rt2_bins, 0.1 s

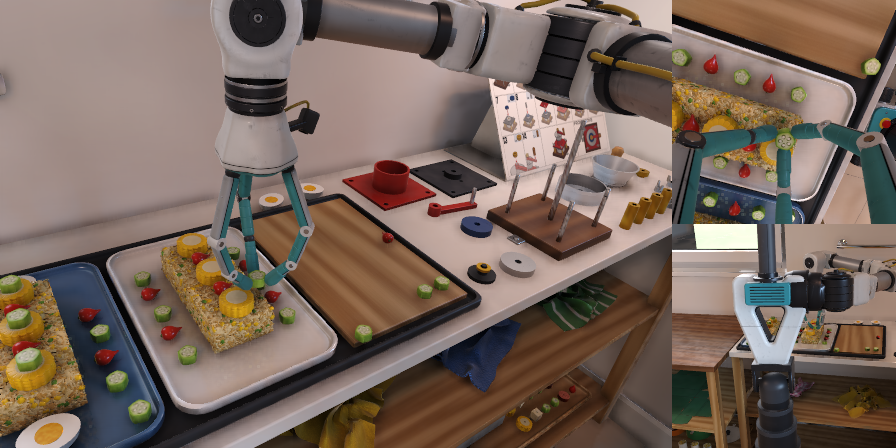R 517 -113 93, -1 -1 -100, -95 32 1, 17, tips 0 -14 199, 13 7 199, -13 7 199. Camera 112 162 458, 61 -60 -51, -66 -75 9

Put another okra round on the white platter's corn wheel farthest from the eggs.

0 128 128 123 128 129 127 251 128 128 128 128 128 128 128 128 128
